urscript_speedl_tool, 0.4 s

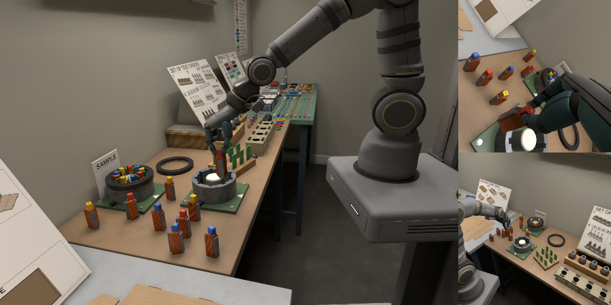R -37 265 659, 1 100 0, -100 1 4, 1, tips 13 30 104, 14 49 105, 6 38 53. Base. Camera 1274, -2 38 92, 100 5 0

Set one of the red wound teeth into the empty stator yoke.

speedl(in_tool([-0.053, 0.002, -0.001, -0.01, -0.01, 1.15]), a=5)
rq_move(255)
set_thumb([0.000, 0.000, 0.000])
set_index([0.000, 0.000, 0.000])
set_middle([0.000, 0.000, 0.000])
set_base([0.000, 0.000, 0.000])
